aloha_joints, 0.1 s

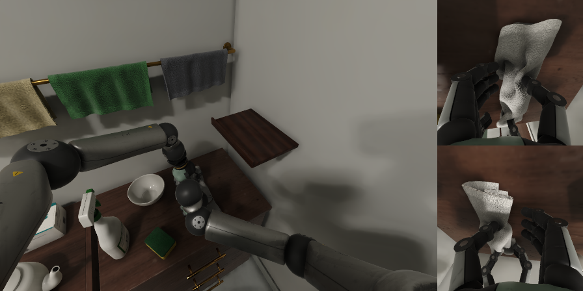R joints 30 7 -66 98 50 -105 -97, 503 17 48, 31 -6 -95, -35 92 -17, 40, tips 0 -30 145, 23 27 147, 0 28 147, -23 28 147. L joints 84 13 -107 66 -61 4 -105, 626 43 47, 7 -17 -98, 35 -92 18, 40, tips 0 30 145, 23 -27 146, 0 -28 146, -23 -28 146. Torso joints 773. Base. Head -8 42. Camera 139 -11 707, 73 -10 -67, -14 -99 0
[1.468, 0.231, -1.862, 1.155, -1.063, 0.071, -1.827, 0.32, 0.000, 0.030, 0.145, 0.023, -0.027, 0.146, 0.000, -0.028, 0.146, -0.023, -0.028, 0.146, 0.518, 0.116, -1.154, 1.708, 0.881, -1.836, -1.694, 0.32, 0.000, -0.030, 0.145, 0.023, 0.027, 0.147, 0.000, 0.028, 0.147, -0.023, 0.028, 0.147, 0.773, 0.000, 0.000, 0.000, -0.140, 0.732]

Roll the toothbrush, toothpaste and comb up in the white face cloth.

[1.470, 0.234, -1.864, 1.161, -1.067, 0.065, -1.825, 0.32, 0.000, 0.030, 0.144, 0.023, -0.028, 0.146, 0.000, -0.028, 0.146, -0.023, -0.028, 0.146, 0.518, 0.116, -1.154, 1.708, 0.881, -1.836, -1.694, 0.32, 0.000, -0.030, 0.145, 0.023, 0.028, 0.147, 0.000, 0.028, 0.147, -0.023, 0.028, 0.147, 0.773, 0.000, 0.000, 0.000, -0.139, 0.732]
